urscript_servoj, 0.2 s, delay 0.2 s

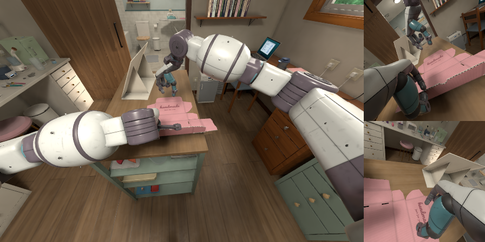R joints 108 29 -73 89 78 -75 12, 799 8 155, -14 -10 -98, 68 71 -17, 38, tips 22 17 151, 22 98 152, 9 54 93. L joints 91 43 -75 138 25 -103 87, 595 72 86, 17 2 -99, -98 -12 -17, 4, tips 23 -36 133, 28 -63 135, 9 -56 79. Torso joints 429. Base. Head -6 46. Camera 219 -9 523, 69 -7 -72, -10 -99 0
servoj([1.8875, 0.5076, -1.2725, 1.5492, 1.3527, -1.3062, 0.2129]) # right
rq_move(173) # right
set_thumb([0.022, 0.017, 0.151]) # right
set_index([0.022, 0.098, 0.152]) # right
set_middle([0.009, 0.054, 0.093]) # right
servoj([1.5858, 0.7463, -1.3133, 2.4019, 0.4441, -1.8008, 1.5110]) # left
rq_move(247) # left
set_thumb([0.023, -0.036, 0.133]) # left
set_index([0.028, -0.063, 0.135]) # left
set_middle([0.009, -0.056, 0.079]) # left
set_torso([0.429])
set_base([0.000, 0.000, 0.0000])
set_head([-0.1052, 0.8026])

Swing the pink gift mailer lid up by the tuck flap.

servoj([1.9519, 0.4082, -1.3201, 1.4634, 1.1885, -1.4469, 0.7311]) # right
rq_move(228) # right
set_thumb([0.024, 0.040, 0.149]) # right
set_index([0.025, 0.077, 0.146]) # right
set_middle([0.009, 0.054, 0.089]) # right
servoj([1.6488, 0.9156, -1.2538, 2.3967, 0.6369, -1.4918, 1.1697]) # left
rq_move(194) # left
set_thumb([0.023, -0.021, 0.139]) # left
set_index([0.025, -0.089, 0.135]) # left
set_middle([0.009, -0.054, 0.091]) # left
set_base([0.000, 0.000, 0.0001])
set_head([-0.1074, 0.8029])
